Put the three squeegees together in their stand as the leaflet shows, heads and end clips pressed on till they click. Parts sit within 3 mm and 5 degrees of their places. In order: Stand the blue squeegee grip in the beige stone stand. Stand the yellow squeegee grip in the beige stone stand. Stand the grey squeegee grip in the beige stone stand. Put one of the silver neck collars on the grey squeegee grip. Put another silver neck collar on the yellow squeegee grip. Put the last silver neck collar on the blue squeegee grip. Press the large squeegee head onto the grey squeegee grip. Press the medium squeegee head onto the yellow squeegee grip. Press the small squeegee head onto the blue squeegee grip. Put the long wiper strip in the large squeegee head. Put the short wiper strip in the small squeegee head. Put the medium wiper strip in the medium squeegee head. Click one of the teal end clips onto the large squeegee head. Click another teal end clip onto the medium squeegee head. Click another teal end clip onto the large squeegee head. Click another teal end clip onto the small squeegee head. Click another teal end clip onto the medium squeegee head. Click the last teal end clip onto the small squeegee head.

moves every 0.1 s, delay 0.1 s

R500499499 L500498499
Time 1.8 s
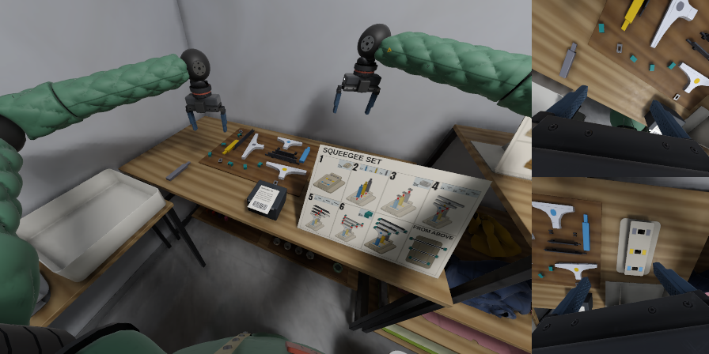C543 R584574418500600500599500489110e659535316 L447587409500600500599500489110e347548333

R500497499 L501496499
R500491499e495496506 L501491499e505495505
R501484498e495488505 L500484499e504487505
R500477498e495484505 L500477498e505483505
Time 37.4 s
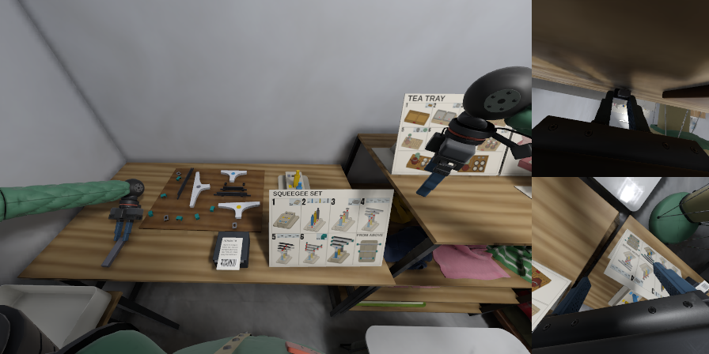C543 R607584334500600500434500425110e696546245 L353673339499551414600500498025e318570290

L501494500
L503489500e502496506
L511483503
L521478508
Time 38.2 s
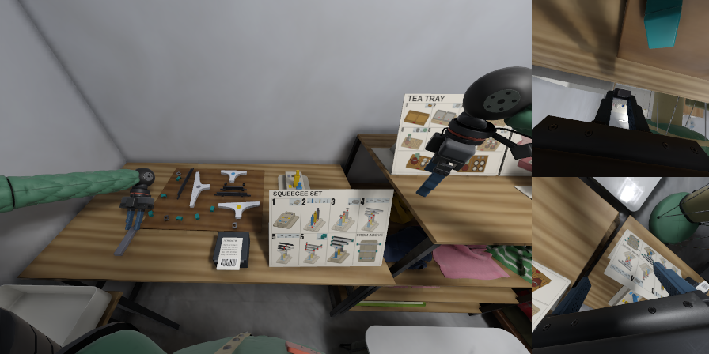C543 R607584334500600500434500425110e696546245 L370661346498553415600500498025e319568295

L560485524508500500500e518500534
L560486525511500500500e518496533
L560486526515499499500
L560488527517499499500
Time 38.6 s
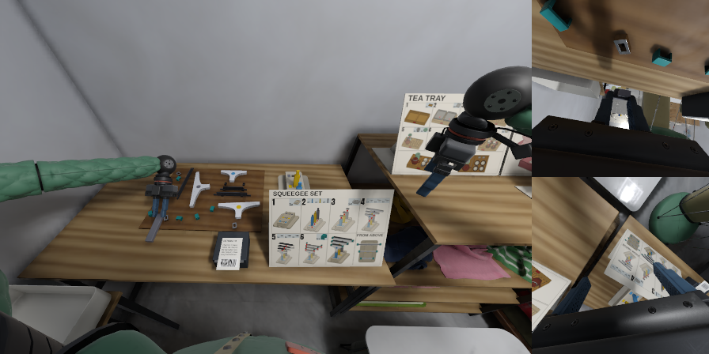C543 R607584333500600500434500425110e696546245 L395655357498564423600501497025e325567306

L560489527517500499500
L561489528517500499500e523498533
L561489528518500499500e525496534
L559489528518500500500
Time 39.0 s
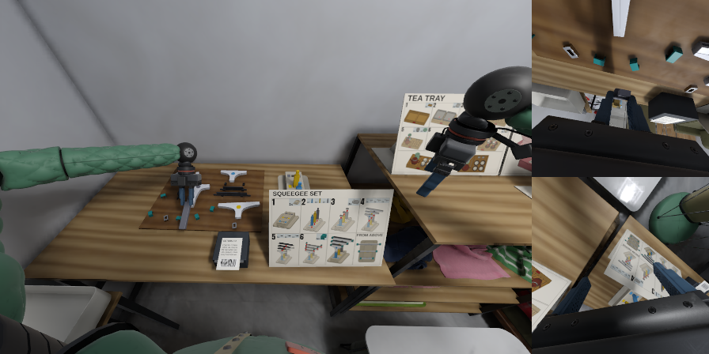C543 R607584333500600500434500425110e696546244 L421651369498581441600500498025e333567318

L561489528518500500500
L560489529517499499500
L560489529517500499500e535497536
L559489529518500499500e536494535
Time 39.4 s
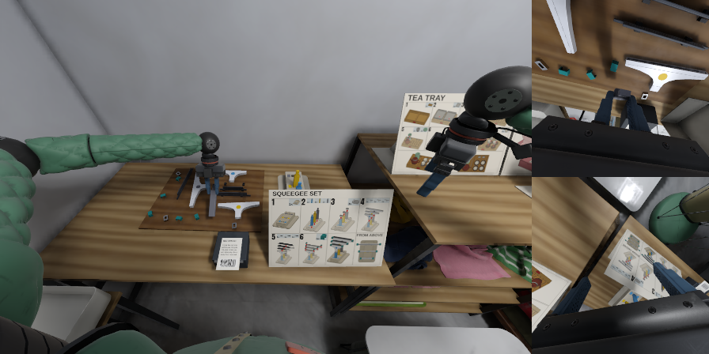C543 R607584333500600500434500425110e695546244 L447647381499593463600501498025e344566331

L561488530518500499500e539496535
L559490528517500499500e542499534
L561489530518500499500e545497534
L559489529518500499500e545498531
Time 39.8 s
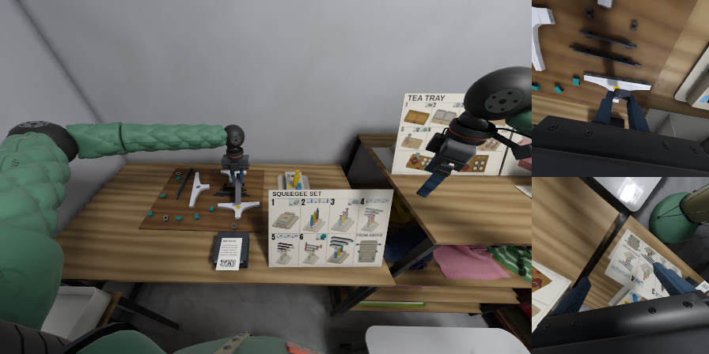C543 R607584333499600500434500425110e695546244 L473643394499599488600500498025e359563345

L561489530518500499500e549497531
L561489530518500500500
L559490530518500500500
L559490529518500499500e556498525
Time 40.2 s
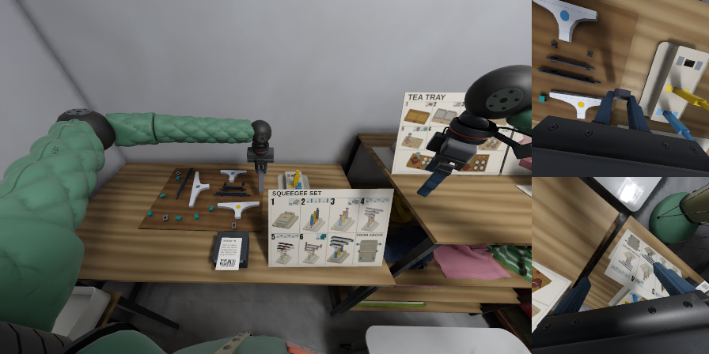C543 R607584333499600500434500425110e695546244 L499638406500599513600501498025e379560358

L560491530519500499500
L558491529518500499500
L555496526517500500500e558504517
L547500523515500500500e552505513
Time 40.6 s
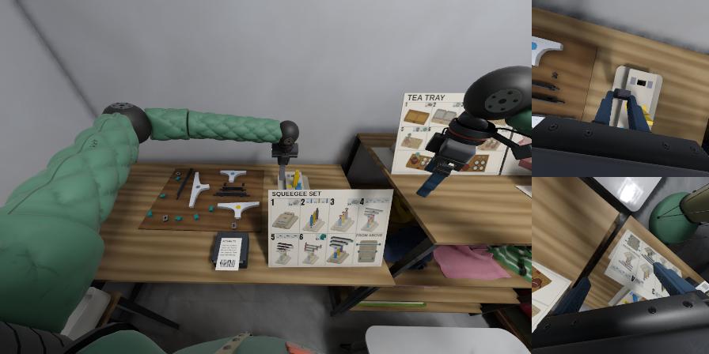C543 R606584333499600500434500425110e695546244 L525635419501593537600500498025e401560367

L535504518511500500500e539508508
L522506512508500499500e528508505
L510506506e518507503
Re499499504 L502505502502501500500e511508502
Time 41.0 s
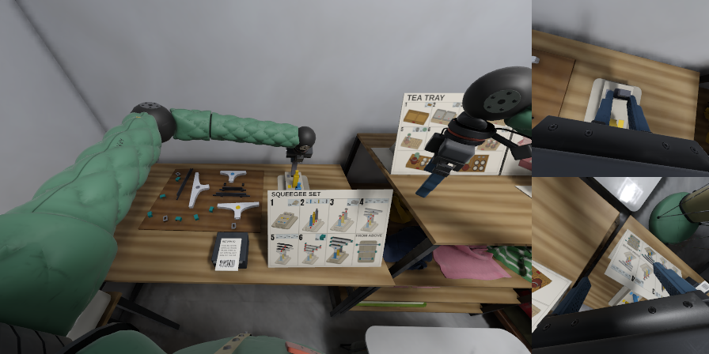C543 R606584333499600500434500425110e694545244 L539638426501586551600500498025e417560371

hold
L498500500
hold
hold
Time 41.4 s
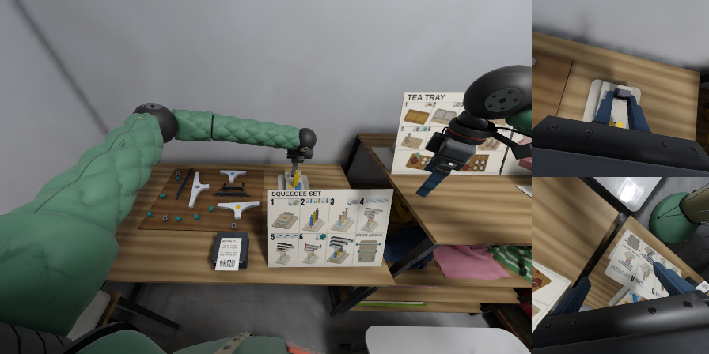C543 R606584333500600500434500425110e694545244 L539639426501586551600500498025e418561371

hold
hold
L497498499
hold
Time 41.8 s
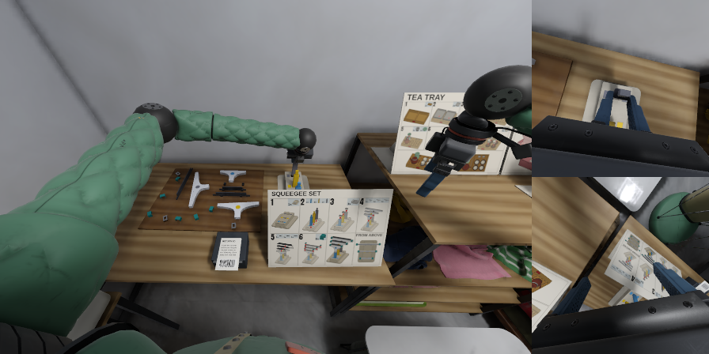C543 R606584333499600500434500425110e694545244 L539639426501586551600500498025e418561371

L497498498
hold
hold
hold
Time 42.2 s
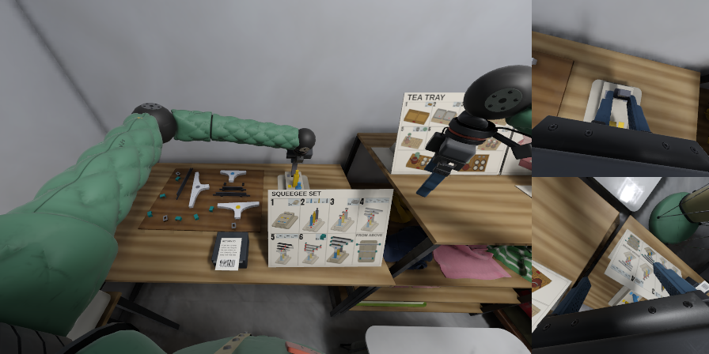C543 R606584333499600500434500425110e694545244 L539639426501586551600500498025e417561371

hold
hold
hold
hold
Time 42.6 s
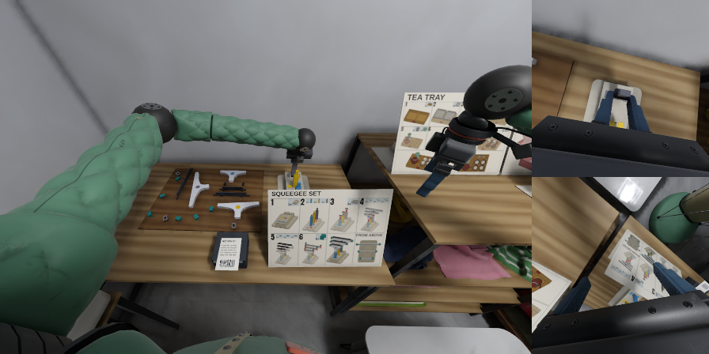C543 R606584333499600500434500425110e694545244 L539639426501586551600500498025e417561371

hold
L499499499
L499501499
L500503499
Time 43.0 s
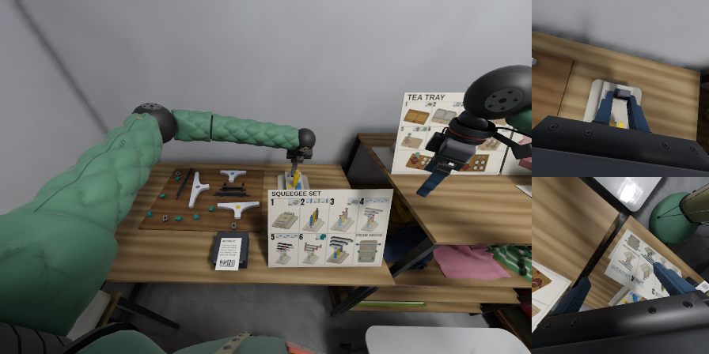C543 R606584333499600500434500425110e694545244 L539639426501586551600500498025e417561371

L499503499
L499503499
L499504499
L499504499
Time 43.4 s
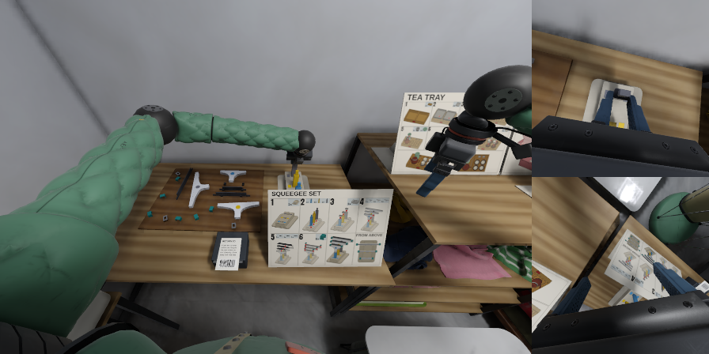C543 R606584333499600500434500425110e694545244 L539641426501586551600500498025e418563371

L499505498
L499504498
L499504498
L499504499
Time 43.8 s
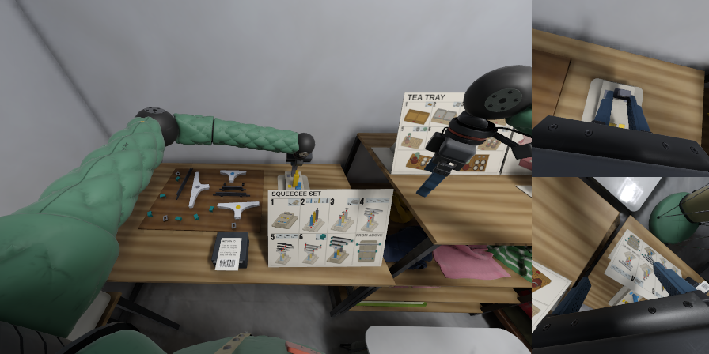C543 R606584333499600500434500425110e694545244 L539643426501585552600500498025e418564371

L499504499
L499504498
L498504498
L498504498
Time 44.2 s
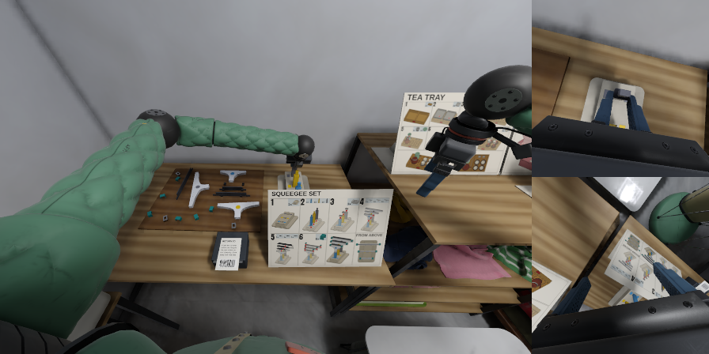C543 R606584333499600500434500425110e694545244 L539646426501586552600500498025e418566371

L499504499
L499504499
L499503498
L499503498e508503501
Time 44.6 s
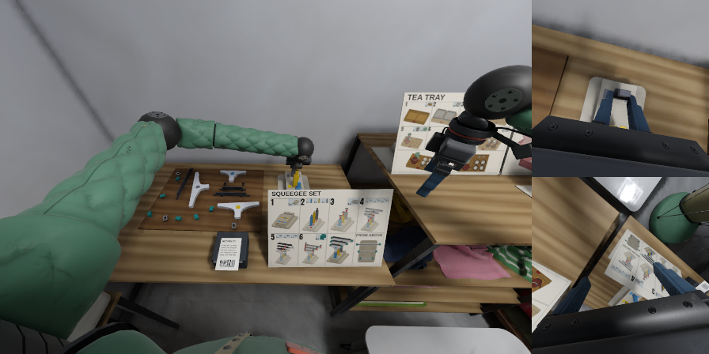C543 R606584333499600500434500425110e694545244 L539648426501586551600500498025e419568370

hold
hold
L499498498500500500518
hold
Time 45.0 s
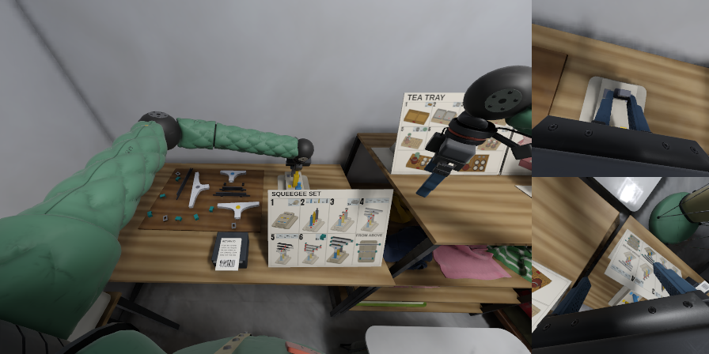C543 R606584333499600500434500425110e694545244 L539650426501586552600500498025e419567370

hold
hold
hold
L499496498
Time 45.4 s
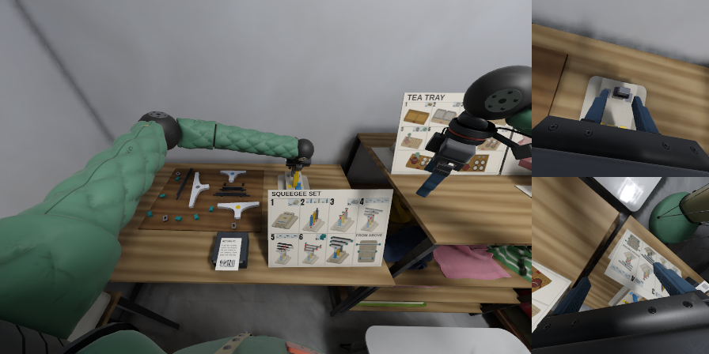C543 R606584333499600500434500425110e694545244 L539649426501586552600500498043e419567371

L499492496
L498484491499501500500
L498476486498503500500
L496467480497507500500e489484499
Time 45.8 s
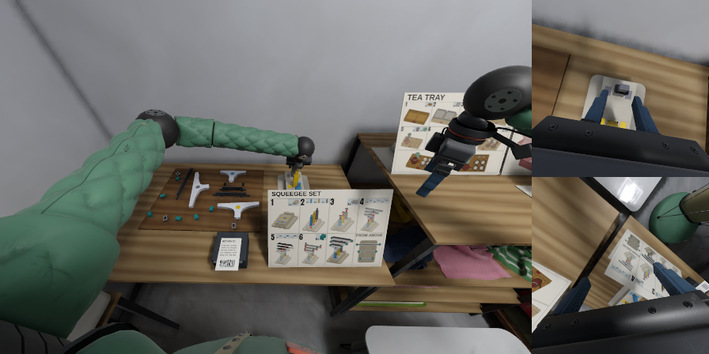C543 R606584333499600500434500425110e694545244 L538645423501586551600500496043e418566370

L492460473496511500500e484476498
L485459467494515501500
L477462460492520502500
L468472456492522502500
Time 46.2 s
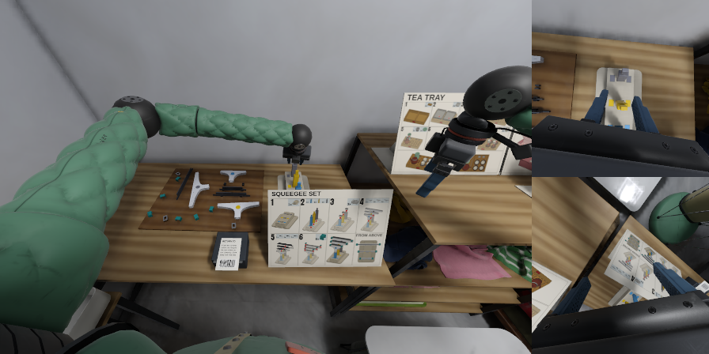C543 R606584333499600500434500425110e694545244 L534629411509589544598501478043e408556369

L460484454491523503500e453491484
L455498454491523504500e453494482
L451508454492523505500e454499480
L450517456492523505500e454505478
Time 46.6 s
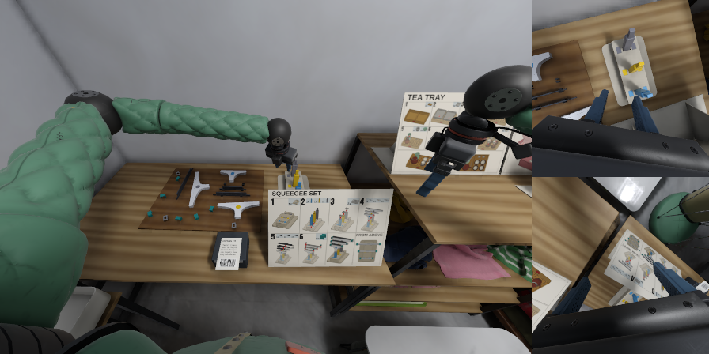C543 R606584333499600500434500425110e695545244 L518625392517594529585501447043e387551362

Re499503505 L450524459492523506500e459510479
L450528461493523507500e464511479
L449531462494523507500e465509478
L451536464494522507500e470512480
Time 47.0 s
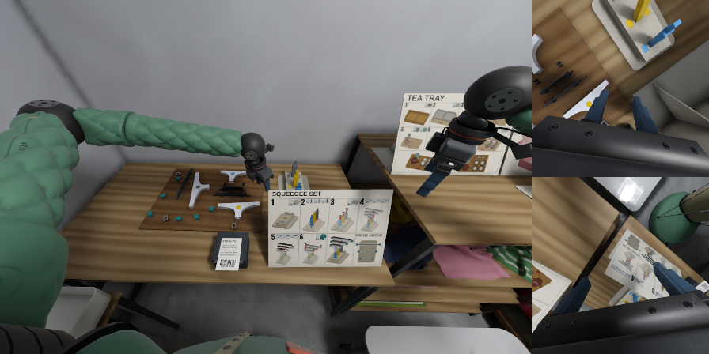C543 R607584333499600500434500425110e695545244 L497635376516598514562501421043e368553352

L451537466495523508500e474511481
L453539469496522508500
L458540472496521508500
L465539478497518507500
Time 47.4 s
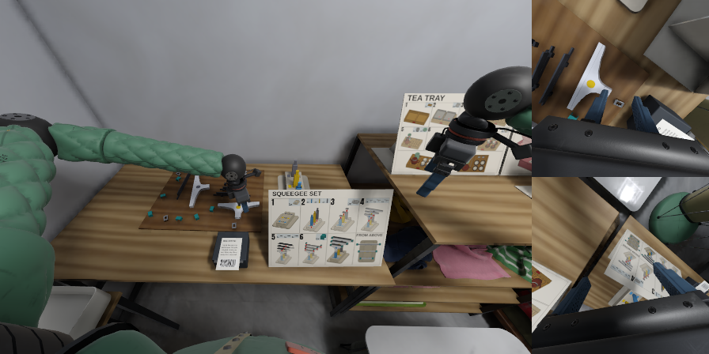C543 R607584333499600500434500425110e695545244 L477652362507600503533501406043e355557343

L473534483498514506500e496511496
L482524489499510504500e501506500
L491514495500505502500
L496506498
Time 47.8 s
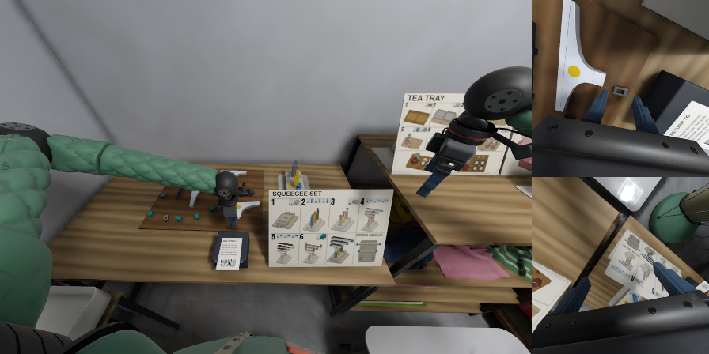C543 R607584333499600500434500425110e695545244 L467665356500600500514500401043e352561339

hold
L499499498500500500500
hold
hold
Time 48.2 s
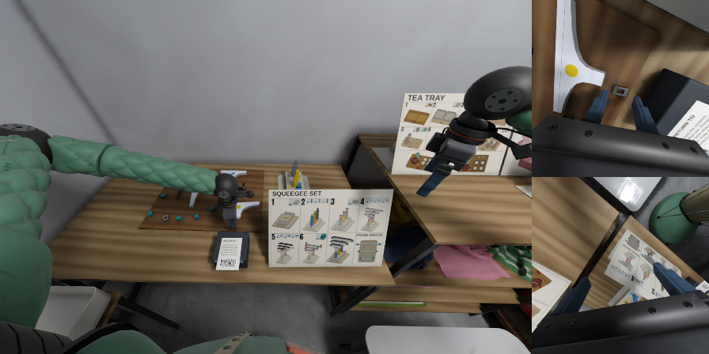C543 R607584333499600500434500425110e695545244 L467666356500600500513500401043e351562339

hold
hold
L500500500
hold
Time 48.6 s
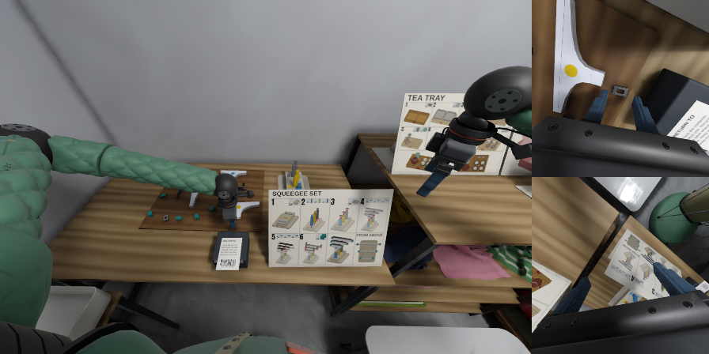C543 R607584333499600500434500425110e695545244 L467666356500600500514500401043e352562339

hold
L499501499
L499504499
L499508499500501500500
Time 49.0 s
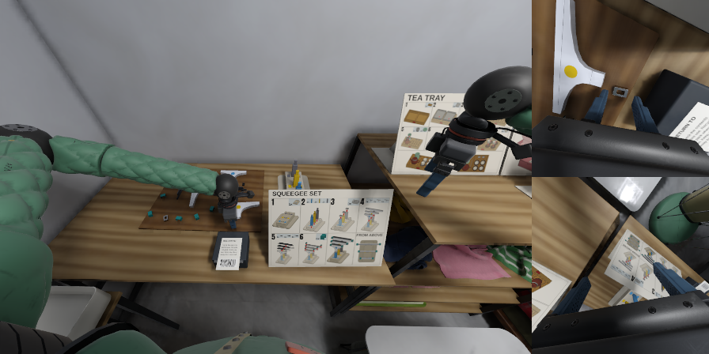C543 R607584333499600500434500425110e695545244 L467667356500600500514500401043e352562340

L499510499
L499512499
L499512499
L499509499500501500500
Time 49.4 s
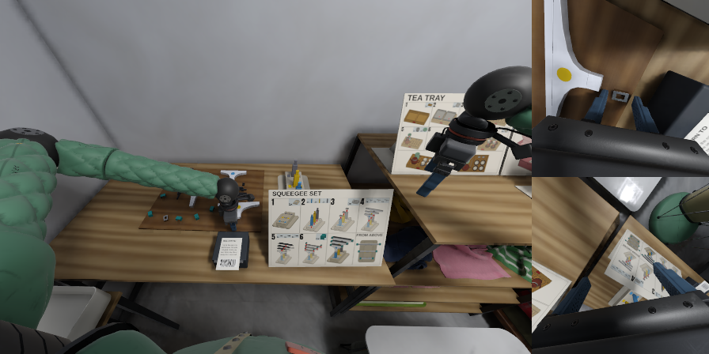C543 R607584333499600500434500425110e695545244 L467672356500600500513500401043e353565340

L499505499
L499502500
hold
hold
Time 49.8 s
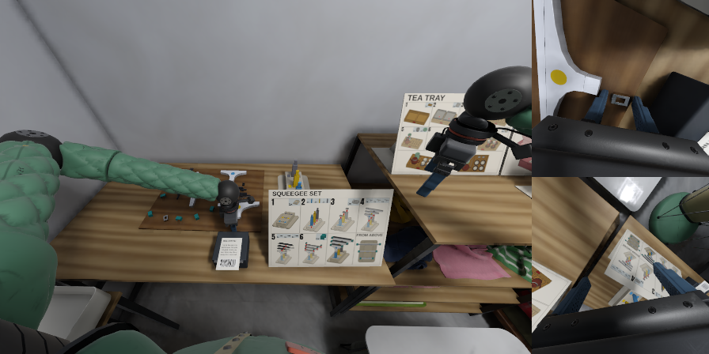C543 R607584333499600500434500425110e695545244 L467674356500600500512500401043e353567340

hold
L499499499500500500460
L499499499500500500460
L499499499500500500460
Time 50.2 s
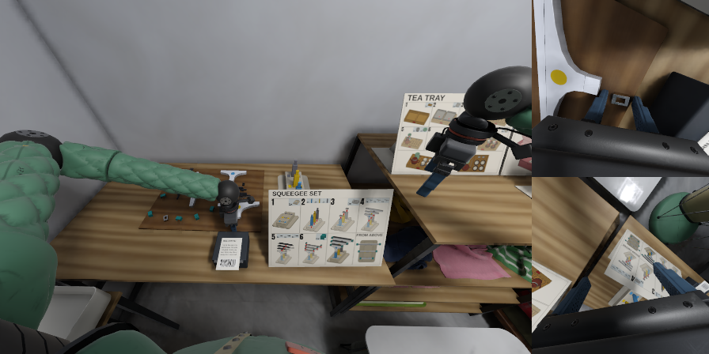C543 R607584333499600500434500425110e695545244 L467674356500600500512500401033e353567340

L499499499500500500473
hold
hold
L500496499
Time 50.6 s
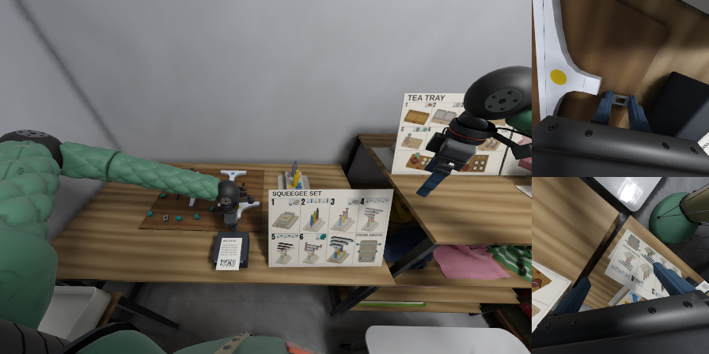C543 R607584333499600500434500425110e695545244 L467674356499600500512500401027e353567340

L500492499
L502484502501497500500
L505476506500494500500e503490504
L512468512500489500500e509486509
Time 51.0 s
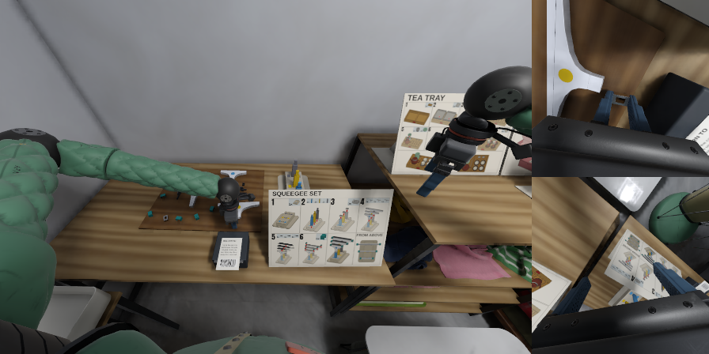C543 R607584333499600500434500425110e695545244 L468669357499600500515500401027e353565340

L520463519500485500500e515485514
L528462527500481500500e524485520
L534465534500479500500e531488524
L538468539500477500500e536490526
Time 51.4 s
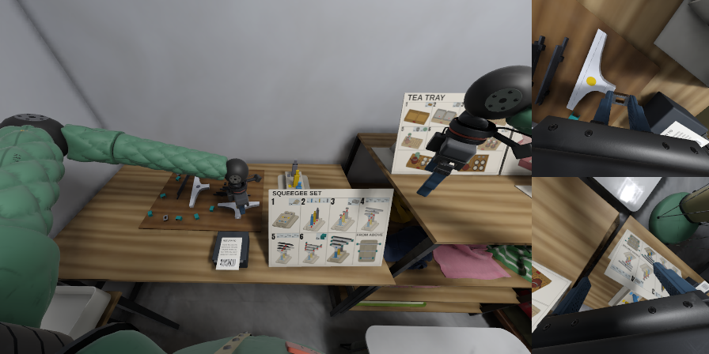C543 R607584333499600500434500425110e695545244 L478654367499600500538500408027e359558345

L539474539500477499500e539493526
L540475540501477499500
L540477540501478500500
L541478541501478500500
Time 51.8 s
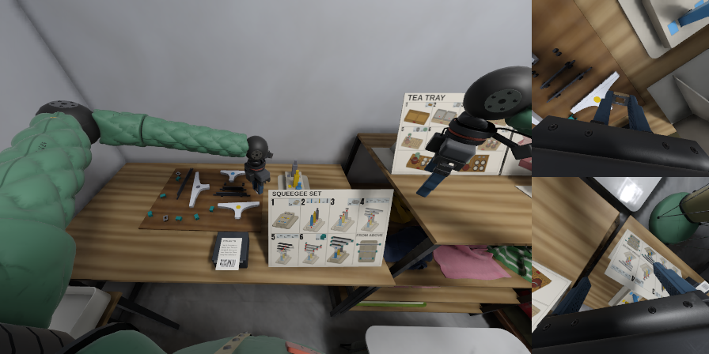C543 R607584333499600500434500425110e695545244 L495643384500600500567500426027e374554355

L541481541501478500500e548498522
L541483541500478500500e548498520
L542483542500477499500e552498519
L542485542501477499500e553501517
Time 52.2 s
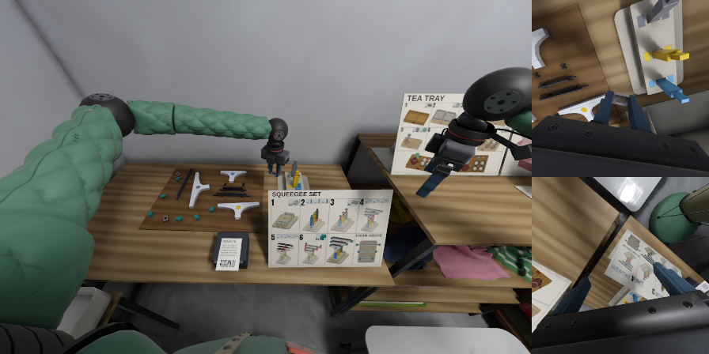C543 R606585333500600500434500425110e695546244 L513637402499600499588500452027e393553364

L543487543501477500500e555504515
L541490541501478500500e556504513
L536497537501480500500e553506510
L528503529502485500500
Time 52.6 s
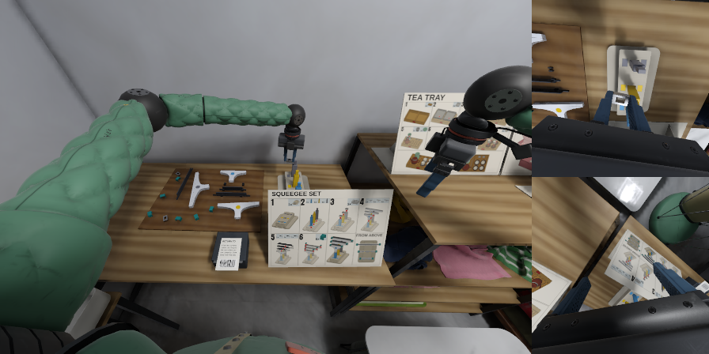C543 R606584333499600500434500425110e694545244 L531632420499600499599500483027e414552370

L520506520501489499500
L511508511501493499500
L502506504
L499503500
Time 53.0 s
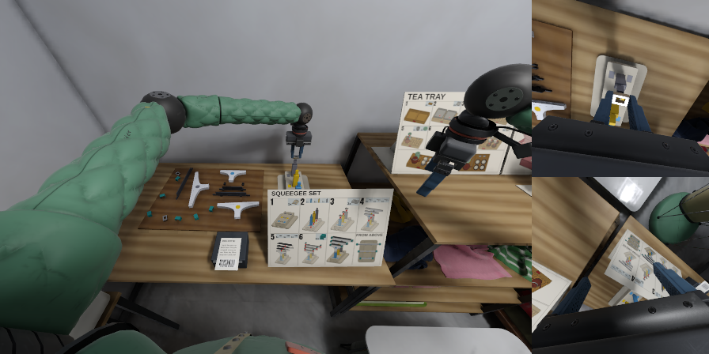C543 R606584333499600500434500425110e694545244 L539634427500600499600500498027e426554372

hold
hold
hold
L499500500
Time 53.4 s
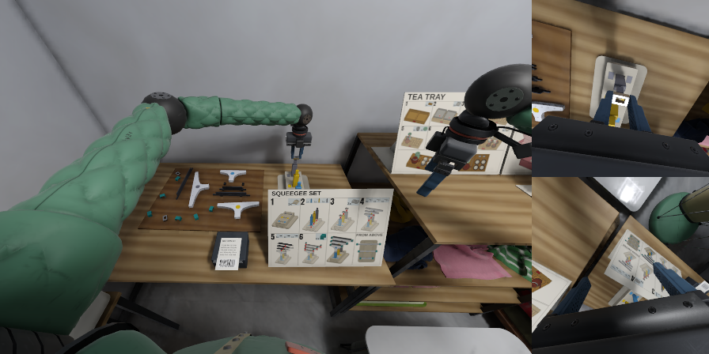C543 R606584333499600500434500425110e694545244 L539635428500600500600500498027e427555372

L498501500
L498502500
L498502499
L498503499
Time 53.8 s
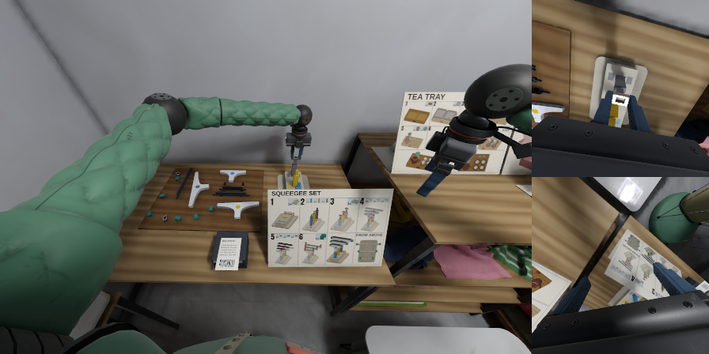C543 R606584333499600500434500425110e694545244 L539636428500600500600500498027e427555372

L498503499
L499504499
L499504499
L499504499
